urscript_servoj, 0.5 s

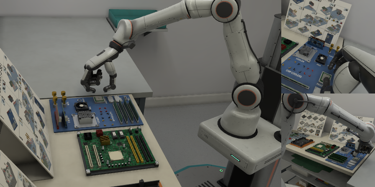R joints 56 21 100 33 56 -74, 515 -395 46, 9 30 -95, 94 -35 -2, 16, tips 24 40 155, 24 93 156, 9 62 105, -14 57 94, -30 55 84. Torso joints 357. Base. Camera 1209 690 791, -56 -66 -49, -80 60 11
servoj([0.9779, 0.3589, 1.7403, 0.5719, 0.9693, -1.2854])
rq_move(226)
set_thumb([0.024, 0.040, 0.155])
set_index([0.024, 0.093, 0.156])
set_middle([0.009, 0.062, 0.105])
set_ring([-0.014, 0.057, 0.094])
set_little([-0.030, 0.055, 0.084])
set_torso([0.357])
set_base([0.000, 0.000, 0.0000])

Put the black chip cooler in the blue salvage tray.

servoj([0.9765, 0.3381, 1.7211, 0.5364, 1.0016, -1.2550])
set_thumb([0.024, 0.041, 0.155])
set_middle([0.009, 0.062, 0.104])
set_base([0.000, 0.000, -0.0003])
